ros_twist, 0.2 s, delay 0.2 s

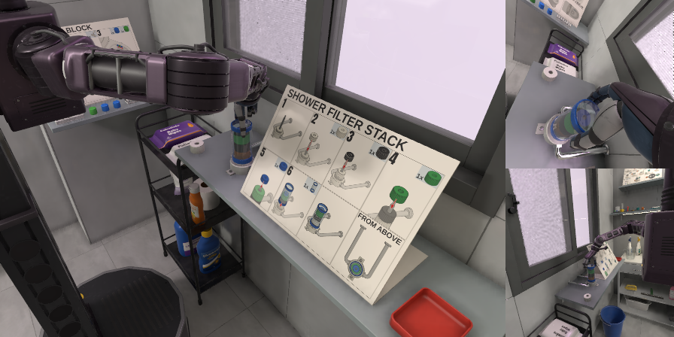R 456 -208 139, 0 -1 -100, 50 86 -1, 67, tips 13 -1 105, 20 79 106, 5 79 105, -9 34 53, -19 34 47. Base. Camera -27 -880 587, 50 64 -58, 79 -61 -1

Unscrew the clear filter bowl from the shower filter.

twist: {linear: {x: -0.002, y: 0.002, z: 0.004}, angular: {x: -0.01, y: 0.01, z: -1.45}}
gripper: {position: 0.067}
thumb: {thumb_x: 0.000, thumb_y: 0.000, thumb_z: 0.000}
index: {index_x: 0.000, index_y: 0.000, index_z: 0.000}
middle: {middle_x: 0.000, middle_y: 0.000, middle_z: 0.000}
ring: {ring_x: 0.000, ring_y: 0.000, ring_z: 0.008}
little: {little_x: -0.005, little_y: 0.001, little_z: 0.001}
cmd_vel: {linear: {x: 0.000, y: 0.000}, angular: {z: 0.00}}
